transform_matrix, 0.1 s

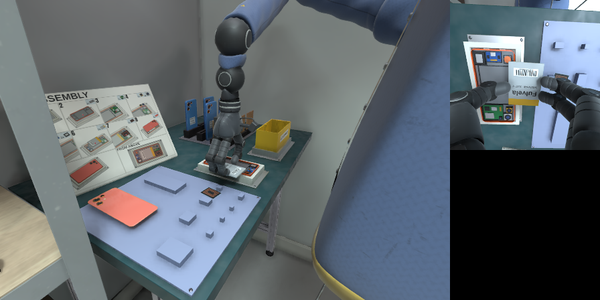R 503 -42 47, 0 1 -100, -21 98 1, 51, tips 0 -37 163, 15 36 164, -15 36 164. Camera 96 413 366, 63 -67 -39, -73 -68 1
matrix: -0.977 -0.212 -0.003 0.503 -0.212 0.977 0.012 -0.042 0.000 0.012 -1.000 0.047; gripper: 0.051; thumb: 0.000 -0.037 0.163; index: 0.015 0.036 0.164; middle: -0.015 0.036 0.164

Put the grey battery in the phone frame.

matrix: -0.975 -0.224 0.003 0.523 -0.224 0.975 0.005 -0.084 -0.004 0.004 -1.000 0.045; gripper: 0.036; thumb: 0.000 -0.031 0.160; index: 0.015 0.032 0.163; middle: -0.015 0.031 0.162
